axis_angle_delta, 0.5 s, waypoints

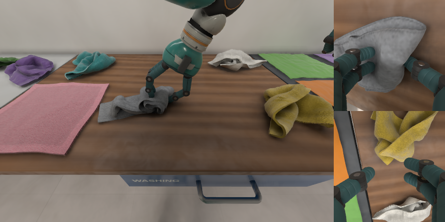R 457 -383 951, 0 18 -98, 0 98 18, 40, tips 0 -29 145, 12 28 146, -12 28 147. L 462 14 828, 3 44 -90, -7 -90 -44, 38, tips 0 28 145, 12 -27 146, -12 -28 147. Base. Head 0 45. Camera 189 0 1035, 71 0 -71, 0 -100 0

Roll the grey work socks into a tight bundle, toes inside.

right position: 0.0 0.0 0.0; thumb: 0.0 0.0 0.0; index: 0.0 0.0 0.0; middle: 0.0 0.0 0.0
left position: 0.1 0.6 -0.2; rotation: 1.00 -0.09 0.01 2.8; gripper: 2.3; thumb: 0.0 -0.7 0.1; index: 0.0 0.9 0.0; middle: 0.0 0.9 0.0
base: 0.0 0.0 0.0
